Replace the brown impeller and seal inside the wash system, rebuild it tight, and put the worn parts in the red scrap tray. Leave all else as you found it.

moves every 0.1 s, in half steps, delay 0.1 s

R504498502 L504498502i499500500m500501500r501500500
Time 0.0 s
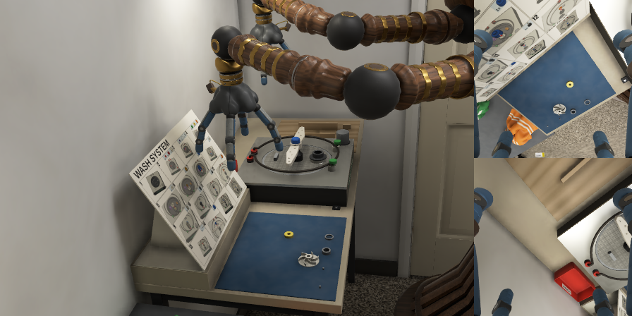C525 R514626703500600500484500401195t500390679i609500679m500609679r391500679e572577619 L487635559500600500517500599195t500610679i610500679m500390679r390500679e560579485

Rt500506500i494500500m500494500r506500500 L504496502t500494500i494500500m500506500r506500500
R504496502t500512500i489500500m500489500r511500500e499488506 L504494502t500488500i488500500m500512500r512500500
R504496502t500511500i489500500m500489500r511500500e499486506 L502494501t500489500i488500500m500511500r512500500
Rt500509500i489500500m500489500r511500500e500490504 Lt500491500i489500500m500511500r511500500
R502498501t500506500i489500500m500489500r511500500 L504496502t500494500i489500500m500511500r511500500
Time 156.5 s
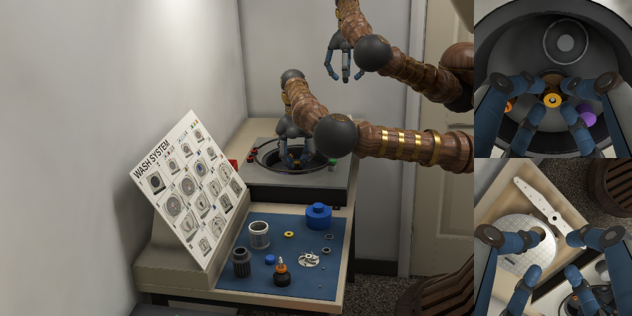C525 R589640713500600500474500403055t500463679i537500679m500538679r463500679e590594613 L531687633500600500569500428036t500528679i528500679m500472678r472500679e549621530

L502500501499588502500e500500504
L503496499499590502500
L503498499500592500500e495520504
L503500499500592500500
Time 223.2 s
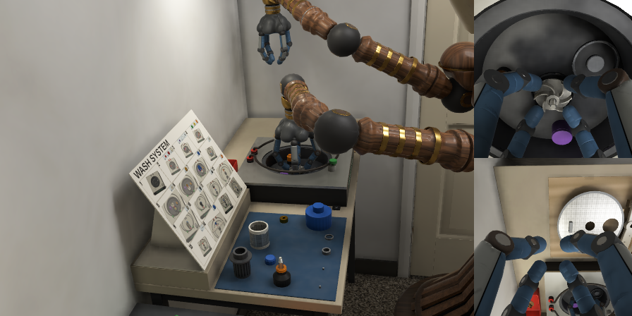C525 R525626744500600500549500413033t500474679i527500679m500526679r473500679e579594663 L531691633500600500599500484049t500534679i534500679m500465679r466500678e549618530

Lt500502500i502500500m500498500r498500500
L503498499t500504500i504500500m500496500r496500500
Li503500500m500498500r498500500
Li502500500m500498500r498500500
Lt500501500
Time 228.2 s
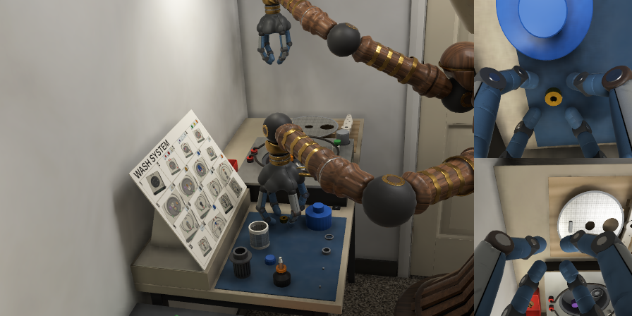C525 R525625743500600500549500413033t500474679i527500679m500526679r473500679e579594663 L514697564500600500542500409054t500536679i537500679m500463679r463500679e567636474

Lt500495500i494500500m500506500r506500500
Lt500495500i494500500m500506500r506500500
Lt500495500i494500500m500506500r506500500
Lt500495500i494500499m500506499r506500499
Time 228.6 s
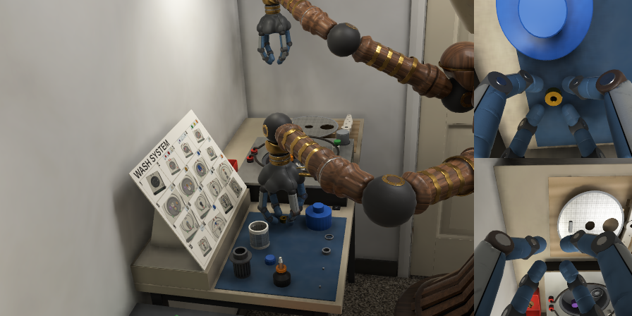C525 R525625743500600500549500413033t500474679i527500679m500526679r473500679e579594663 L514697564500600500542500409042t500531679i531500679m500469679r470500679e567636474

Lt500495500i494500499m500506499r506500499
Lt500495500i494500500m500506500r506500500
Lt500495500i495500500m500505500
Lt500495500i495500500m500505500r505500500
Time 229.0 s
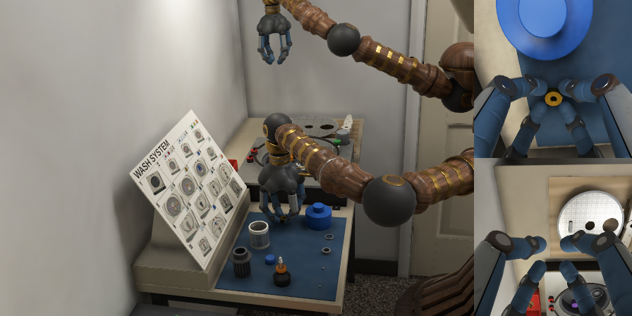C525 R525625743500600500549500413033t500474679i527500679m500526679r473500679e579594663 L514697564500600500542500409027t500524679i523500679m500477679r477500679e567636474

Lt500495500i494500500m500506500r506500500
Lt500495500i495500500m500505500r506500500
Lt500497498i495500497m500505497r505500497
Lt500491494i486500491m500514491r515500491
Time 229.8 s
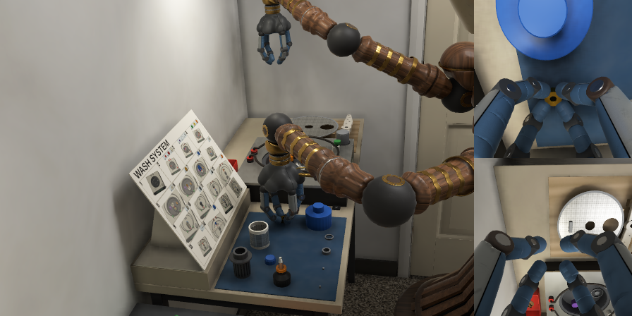C525 R525625743500600500549500413033t500474679i527500679m500526679r473500679e579594663 L514697564500600500542500409017t500519678i518500678m500482678r481500679e567636474

hold
L502478501500496500500
L503454504499490502500
L505430512499464502500
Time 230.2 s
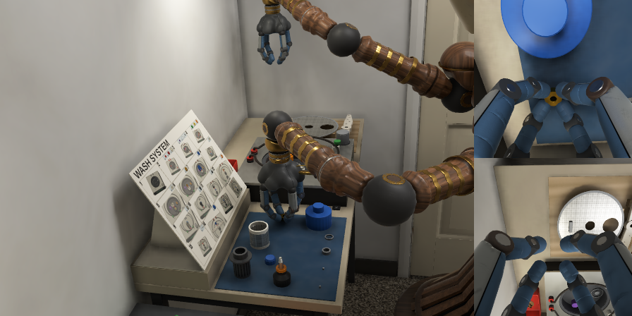C525 R525625743500600500549500413033t500474679i527500679m500526679r473500679e579594663 L514694564500600500544500410017t500519678i518500678m500482678r481500678e567635474

L509416525500438500500e495440527
L512414545500424500500t500487493i481500489m500518490r519500489e488432544
L518420564500418500500t500485491i478500487m500521487r523500487e484434555
L522438578501418498500t500483490i476500485m500524485r525500485e481440565
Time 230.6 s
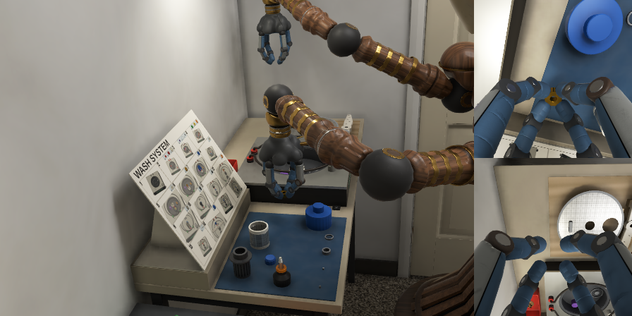C525 R525625743500600500549500413033t500474679i527500679m500526679r473500679e579594663 L516677572499600500580500441017t500519678i518500678m500482678r481500678e566623479

L523456587501420498500i475501485r525500484e480446571
L525472593500420500500
L528482597500420500500
L528490597502420501500e483464579
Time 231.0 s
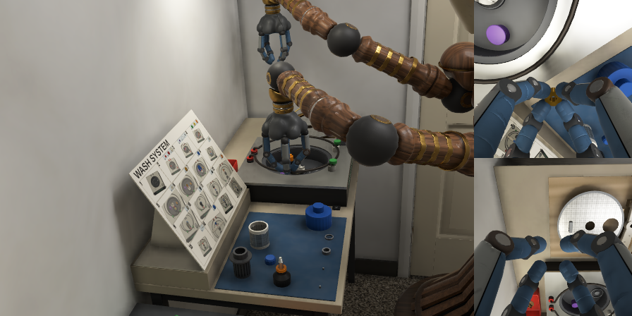C525 R525625743500600500549500413033t500474679i527500679m500526679r473500679e579594663 L520669588500600499600500491017t500518678i518500678m500482678r481500678e562610494

L527498598502418501500e486464581
L528502601502418501500e486470585
L528512601502416501500e487478588
L528520599502416501500e489484587
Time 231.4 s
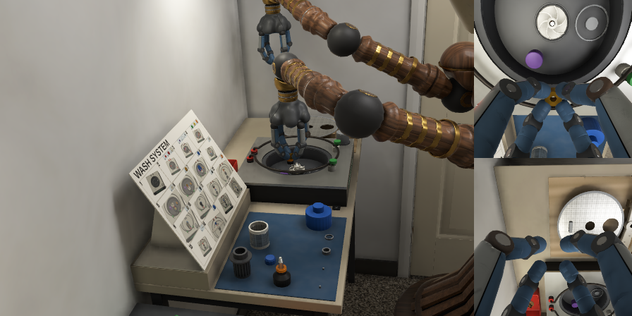C525 R525625743500600500549500413033t500474679i527500679m500526679r473500679e579594663 L526668613500600499582500558017t500518678i518500678m500482678r481500678e559601512

L525530588502420501500e483510579
L519540569502430501500e467556557
L512548545502448501500e465570536
L507546522502470501500e479548518
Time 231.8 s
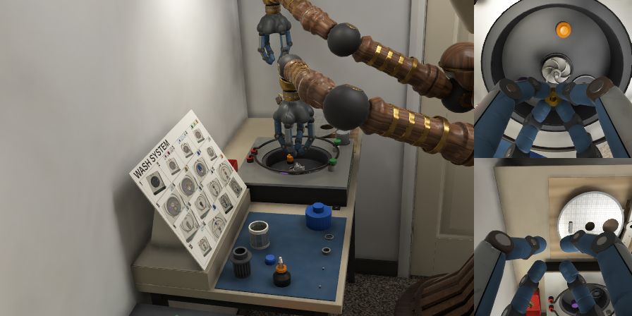C525 R525625744500600500549500413033t500474679i527500679m500526679r473500679e579594663 L531675630501600499542501591017t500518678i518500678m500482678r481500678e555603529

L505532507501486503500
hold
L504500497502500501500
Lt500488493i482500490m500517490r518500490
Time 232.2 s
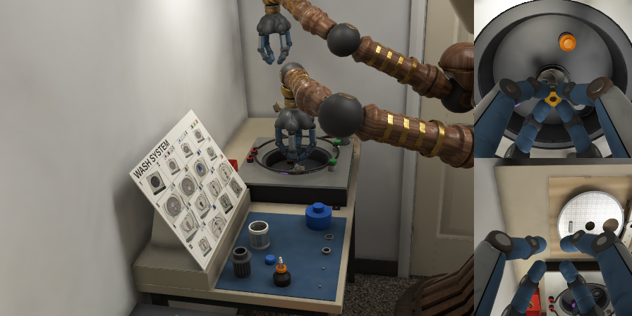C525 R525625744500600500549500413033t500474679i527500679m500526679r473500679e579594663 L532682633500600499528501596017t500518678i518500678m500482678r481500678e553609532

Li483500490
hold
hold
L502498496
hold
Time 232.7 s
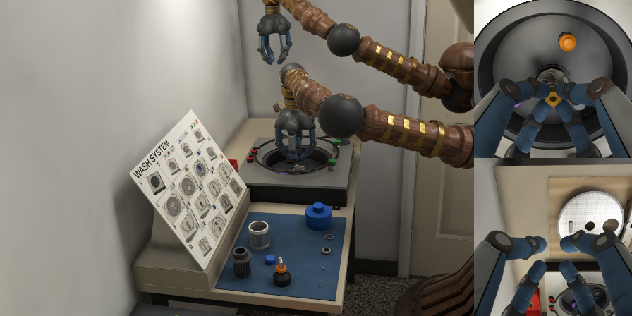C525 R525626744500600500549500413033t500474679i527500679m500526679r473500679e579594663 L531682633500600500528500596017t500519678i518500678m500482678r481500679e552609531

hold
hold
L501500498
L501502498
L501506498
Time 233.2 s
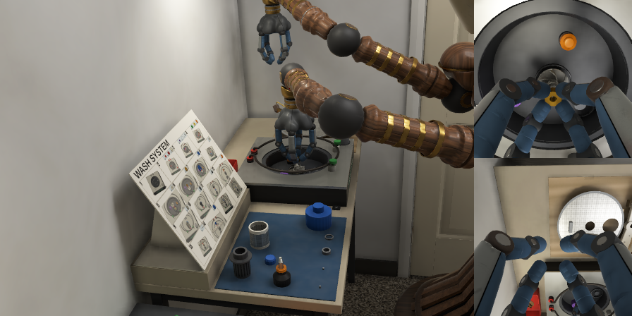C525 R525625744500600500549500413033t500474679i527500679m500526679r473500679e579594663 L531682633500600500528500596017t500519678i518500678m500482678r481500679e552609531

L503508499
L503508499
L503510499
L503510499
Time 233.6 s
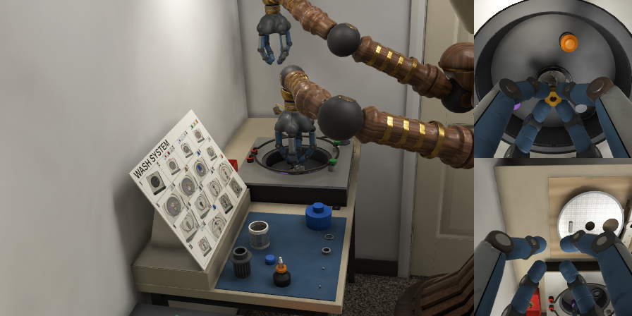C525 R525625744500600500549500413033t500474679i527500679m500526679r473500679e579594663 L531684633500600500528500596017t500519678i518500678m500482678r481500679e552610531

L502510496
L502506496
hold
Lt500486492i480501488m500519489r520499488
Lt500485491i477501486m500522487r523499486
Lt500483490i475501484m500524485r525499484
L501502498500506500500
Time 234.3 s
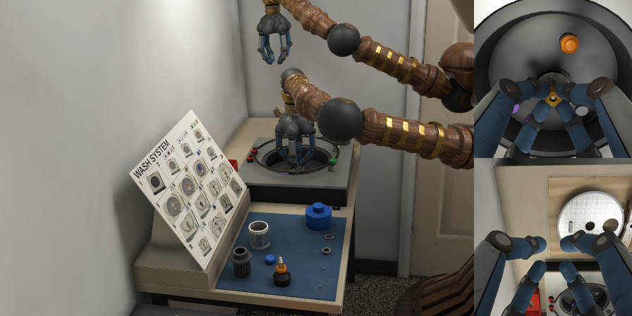C525 R525625744500600500549500413033t500474679i527500679m500526679r473500679e579594663 L531686633500600500528500596017t500518678i518500678m500482678r481500678e552611531

L503502499500520500500
L503500499500544500500
L501500498500572500500e492524498
L503500499500590500500
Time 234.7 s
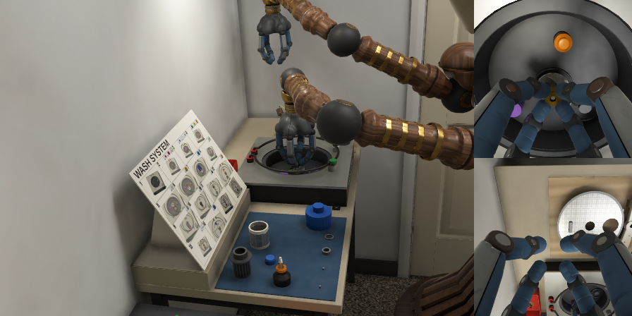C525 R525625744500600500549500413033t500474679i527500679m500526679r473500679e579594663 L531686633500600500544500590017t500518678i518500678m500482678r482500678e551613531

L503502499500596500500e490530502
L501500498500596500500
L501500498500594500500e492528502
L501500498500594500500
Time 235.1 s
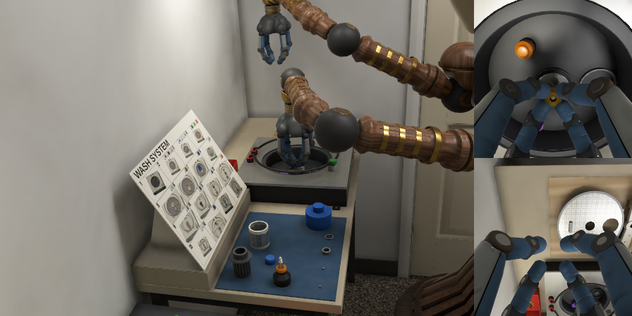C525 R525625744500600500549500413033t500474679i527500679m500526679r473500679e579594663 L531686633500600500592500540017t500518678i518500678m500482678r482500678e549618530

L503500499500594500500e494526503
L503500499500594500500
L501500498500596500500e495524502
L501500498500596500500
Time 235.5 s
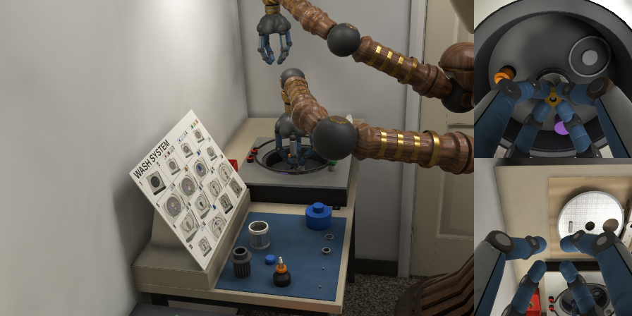C525 R525626744500600500549500413033t500474679i527500679m500526679r473500679e579594663 L531686633500600500598500478017t500518678i518500678m500482678r482500678e548623530

L501500498499594502500e494522506
L501500498499594502500
L501500498500594500500e496520503
L501500498500594500500
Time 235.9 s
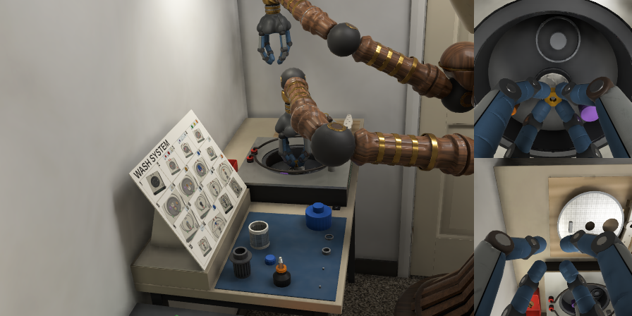C525 R525625744500600500549500413033t500474679i527500679m500526679r473500679e579594663 L531686633500600500550500413017t500518678i518500678m500482678r482500678e547628531

L501500498500594500500e496518507
L501500498500594500500
L501500498500594500500e496520507
L501500498499596502500
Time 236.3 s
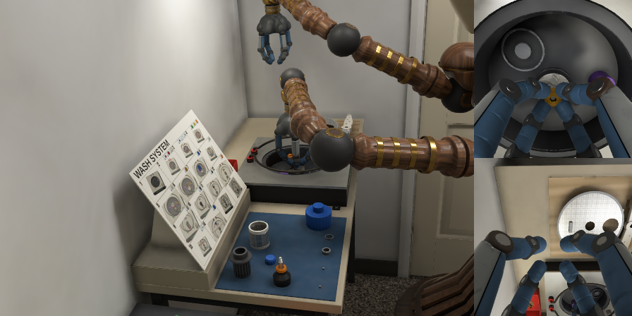C525 R525625744500600500549500413033t500474679i527500679m500526679r473500679e579594663 L531686633500600500480500402017t500518678i518500678m500482678r482500678e546631531

L503500499499596502500e498512504
L501500498500594500500
L501500498500594500500e498514504
L501500498500594500500
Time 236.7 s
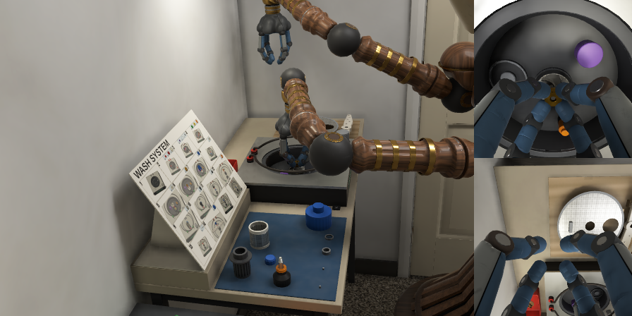C525 R525625744500600500549500413033t500474679i527500679m500526679r473500679e579594663 L531686633500600500420500440017t500518678i518500678m500482678r482500678e546634532

L503500499500594500500e498514504
L503500499500594500500
L503500499502596501500e498512504
L503500499502596501500
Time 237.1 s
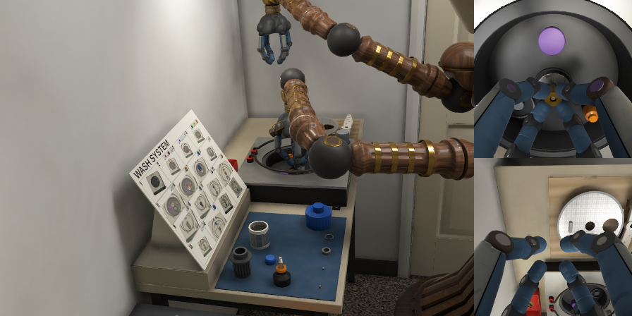C525 R525625744500600500549500413033t500474679i527500679m500526679r473500679e579594663 L531686633500600500400500508017t500518678i518500678m500482678r482500678e546637532

L503500499500594500500
L503500499500594500500e499510506
L503500499500594500500
L503498499500594500500e499508506
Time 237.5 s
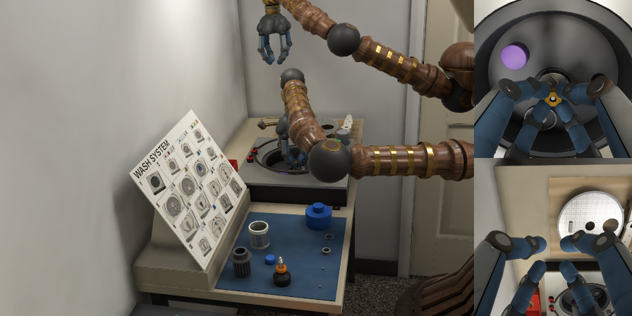C525 R525626744500600500549500413033t500474679i527500679m500526679r473500679e579594663 L531686633500600500431500573017t500518678i518500678m500482678r482500678e545639533

L503498499500566500500
L503500499502526501500
hold
L503498499500500500500
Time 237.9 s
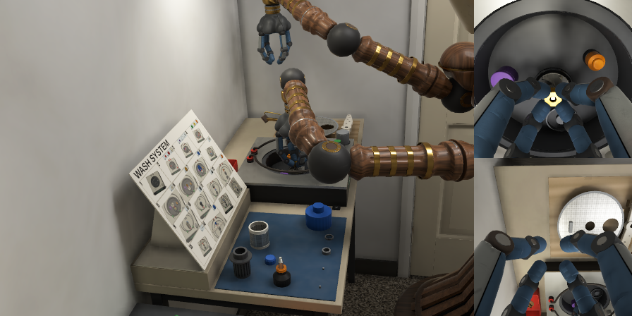C525 R525625744500600500549500413033t500474679i527500679m500526679r473500679e579594663 L531686633500600500472500596017t500518678i518500678m500482678r482500678e545640533

hold
Lt500485492i478501487m500522487r523500487
L503500499500498500500t500493497i490500495m500510495r511500495e501492498
L503500499500496500500t500501500i500500501m500500501r499500500e502484496
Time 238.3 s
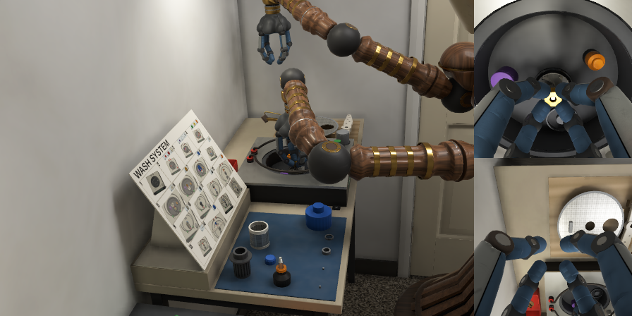C525 R525625744500600500549500413033t500474679i527500679m500526679r473500679e579594663 L531686633500600500472500596017t500518678i518500678m500482678r482500678e545640533

L503500499500494500500i501500500m500499500e502484496
L501500498500492500500t500502499i501500499m500499499r498500499e502484496
L501500498500486500500t500502499i502500499m500498499r498500499e502488496
L503500499500478500500t500504500i503500500m500496500r497500500
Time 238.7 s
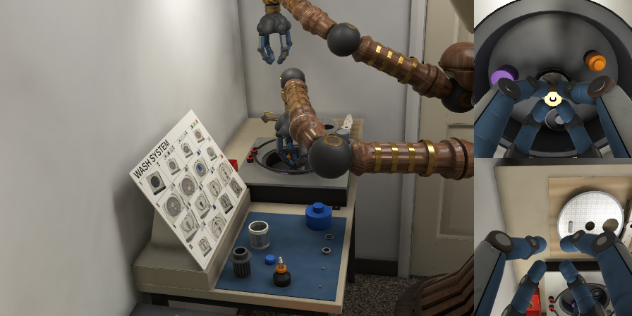C525 R525625744500600500549500413033t500474679i527500679m500526679r473500679e579594663 L531686633500600500469500595021t500520679i520500679m500480679r480500679e546635532

L503498499500454500500t500506500i508500500m499492500r493500500
L501498498502424501500t500505501i506500501e501492498
L501498498502408501500i504500500m500496500
L504498497500406500500r498500501e502488501
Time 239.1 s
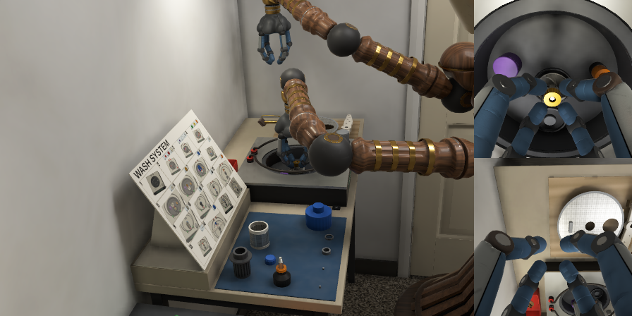C525 R525626744500600500549500413033t500474679i527500679m500526679r473500679e579594663 L531687633500600500444500583031t500525678i525500678m500475678r475500678e546633532

L503498499500406500500t500501500i501500500
L501498498500404500500e502488501
L501498498500404500500
L501498498500404500500e503486499
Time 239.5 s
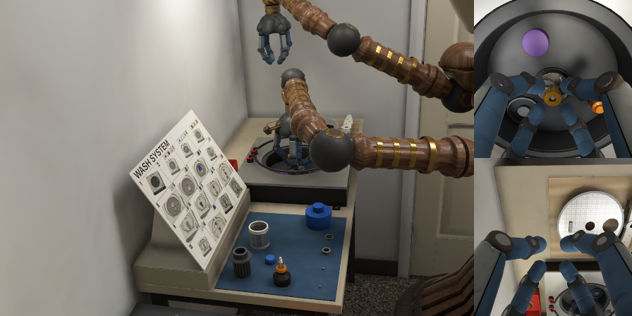C525 R525625744500600500549500413033t500474679i527500679m500526679r473500679e579594663 L531687633500600500401500516036t500528679i527500679m500472678r472500679e547630531

L501498498500404500500
L501498498500406500500e503486499
L503498499500406500500
L504498497500404500500e504484502
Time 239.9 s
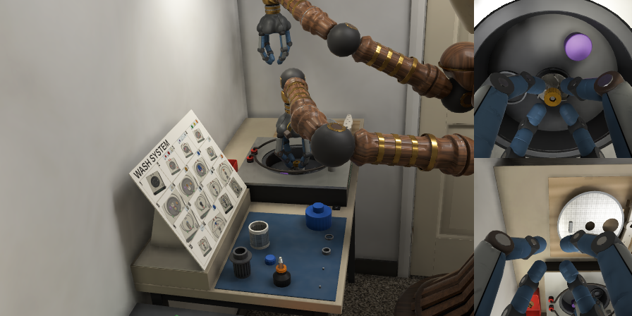C525 R525625744500600500549500413033t500474679i527500679m500526679r473500679e579594663 L531687633500600500416500446036t500528679i528500679m500472678r472500679e547626531

L501498498500404500500
L501498498500408500500e504484500
L503498499502410501500
L501498498502412501500
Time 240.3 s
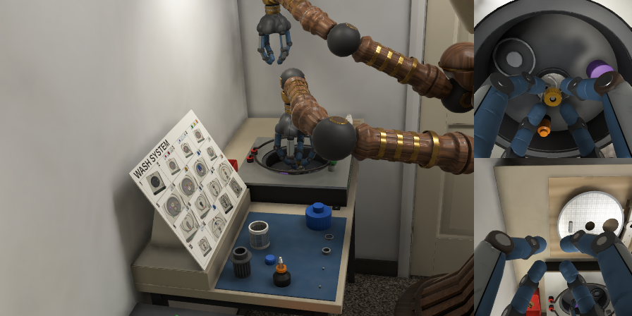C525 R525625744500600500549500413033t500474679i527500679m500526679r473500679e579594663 L531687633500600500473500404036t500528679i528500679m500472678r472500679e548622531

L501498498500410500500
L501498498500406500500
L503498499500404500500
L504498497501406498500e504484502
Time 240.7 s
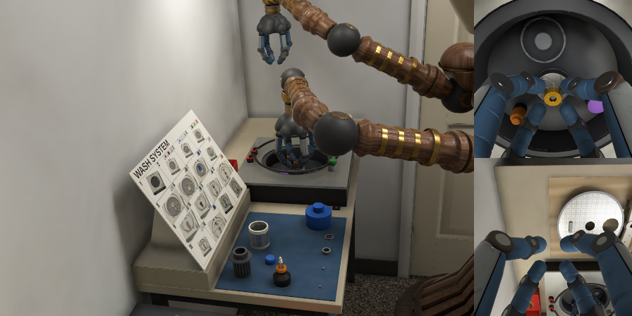C525 R525625744500600500549500413033t500474679i527500679m500526679r473500679e579594663 L531686633500600500533500406036t500528679i528500679m500472678r472500679e549620531

L502498496502406501500
L501498498502404501500e506478501
L503498499500404500500
L501498498500406500500e508478506
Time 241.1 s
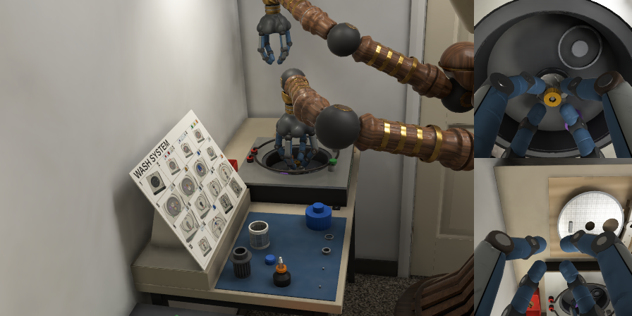C525 R525625744500600500549500413033t500474679i527500679m500526679r473500679e579594663 L531687633500600500592500461036t500528679i528500679m500472678r472500679e550614530

L503500499500406500500
L501498498502404501500e509476505
L501496498502406501500
L502496496502406501500e509476505
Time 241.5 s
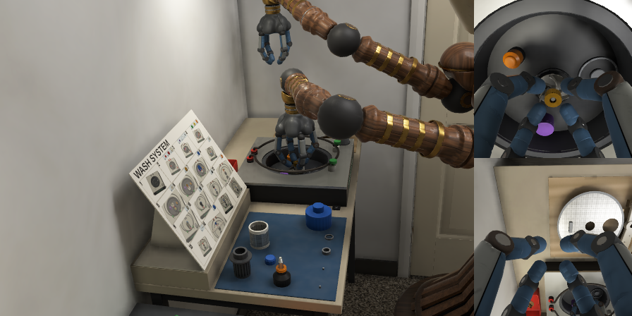C525 R525626744500600500549500413033t500474679i527500679m500526679r473500679e579594663 L531687633500600499595500532036t500528679i528500679m500472678r472500679e553608532

L504498497500410500500e510474507
L501498498500442500500
L501498498502478501500
L501500498
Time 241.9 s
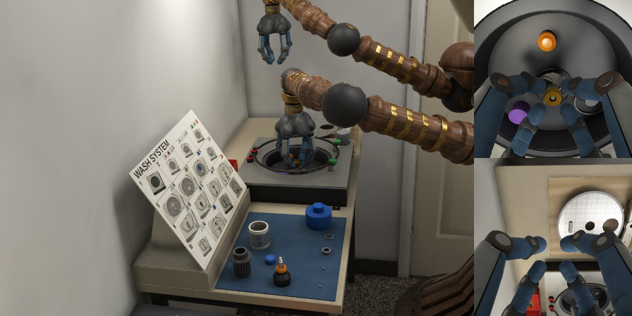C525 R525625744500600500549500413033t500474679i527500679m500526679r473500679e579594663 L531686633500600499561501579036t500528679i528500679m500472678r472500679e555602533

hold
Lt500498500i498500500m500501500r503500499
L503498499500504500500t500496500i496500500m500504500r505500499
L503498499500506500500t500496500i495500500r505500500e490522502
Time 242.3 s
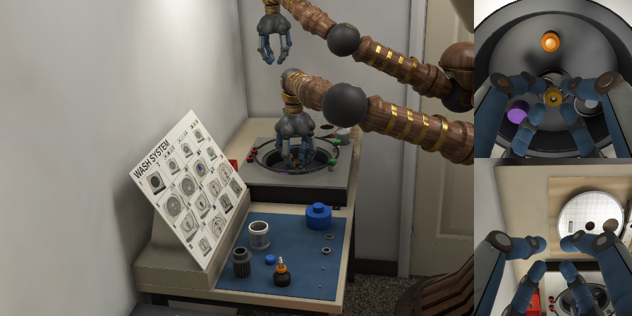C525 R525626744500600500549500413033t500474679i527500679m500526679r473500679e579594663 L531686633500600500557500582036t500528679i528500679m500472678r472500679e555602532

L503498499500506500500t500496500i495500500m500504500r504500500
L501500498500508500500t500496500i495500500m500504500r504500500
L501498498500514500500t500496500i495500500m500504500r505500500
L504498497500524500500t500496500i495500500m500504500
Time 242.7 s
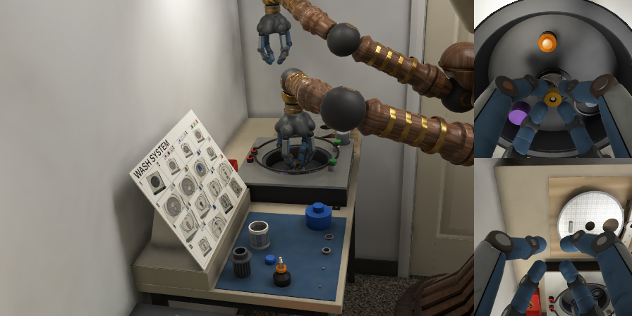C525 R525625744500600500549500413033t500474679i527500679m500526679r473500679e579594663 L531686633500600500561500579026t500522679i522500679m500477679r478500679e554605532

L504498497500552500500t500496500i495500500m500504500r500501500
L501500498500580500500t500498499i495500498m500503499r504500498e488532501
L501500498500594500500t500492495i485501491m500513492r514500492
L504500497500596500500t500485491i477501485m500522486r524500486e488534501
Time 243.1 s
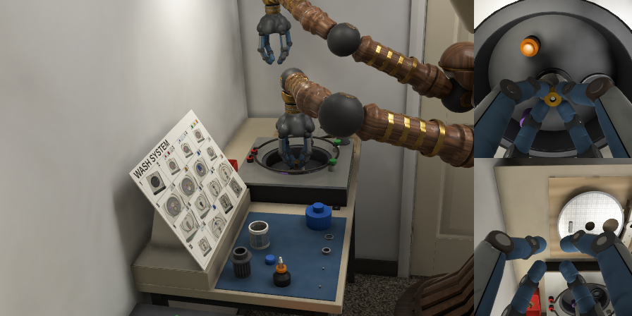C525 R525626744500600500549500413033t500474679i527500679m500526679r473500679e579594663 L531686633500600500587500550021t500520679i519499680m500479679r479500679e552609531

L504500497500596500500t500483490i474501483m500524485r527499484
L503498499500596500500r525500485e489530503
L501498498500594500500i475500484
L501498498500594500500e491528504
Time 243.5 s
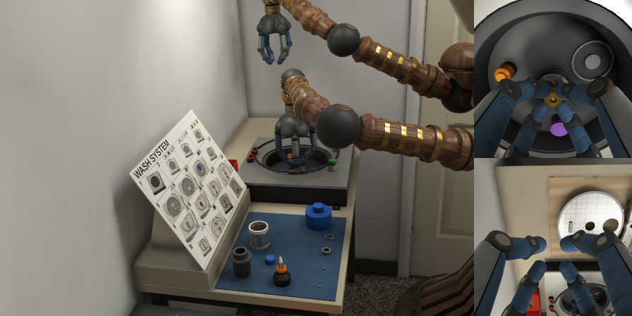C525 R525626744500600500549500413033t500474679i527500679m500526679r473500679e579594663 L532687633500600500599500488017t500518678i518500679m500481678r481499678e550615530

L501498498500596500500
L503498499499596502500e493526505
L503498499499596502500
L503498499500596500500e494522506
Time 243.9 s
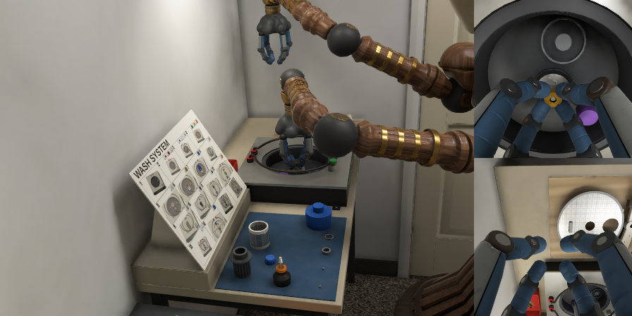C525 R525625744500600500549500413033t500474679i527500679m500526679r473500679e579594663 L531687633500600500558500419017t500518678i518500679m501481678r481500678e549621530

L501498498500594500500
L501498498500594500500e494522506
L503498499500596500500
L503498499499596502500e495520504
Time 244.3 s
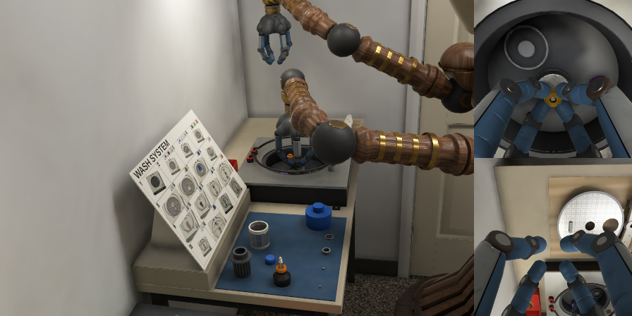C525 R525625744500600500549500413033t500474679i527500679m500526679r473500679e579594663 L531687633500600500489500401017t500518678i518500679m501481678r481499678e548625530

L503498499500596500500
L503498499500596500500e496520503
L503498499500594500500
L503498499500594500500e497516505
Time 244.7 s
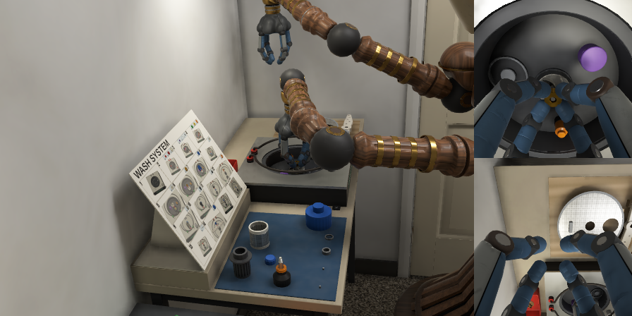C525 R525626744500600500549500413033t500474679i527500679m500526679r473500679e579594663 L531687633500600500425500434017t500518678i518500678m501481677r481500678e547630531

L503498499500596500500i474499483r524501485
L503498499502596501500e497514505
L503498499502596501500
L503498499500596500500e497516505
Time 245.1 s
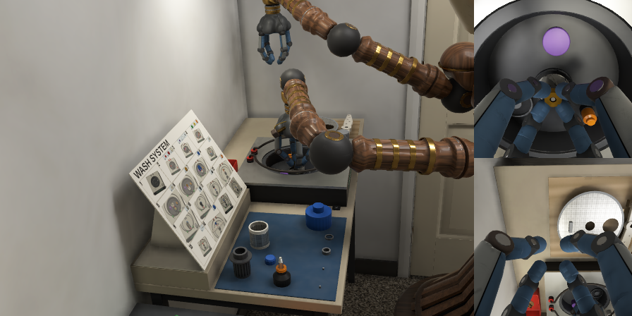C525 R525625744500600500549500413033t500474679i527500679m500526679r473500679e579594663 L531687633500600500400500500017t500518678i518500678m501481677r481500678e546633531

L503498499500594500500
L503498499500594500500e498514504
L503498499500596500500
L503498499500596500500e498514508
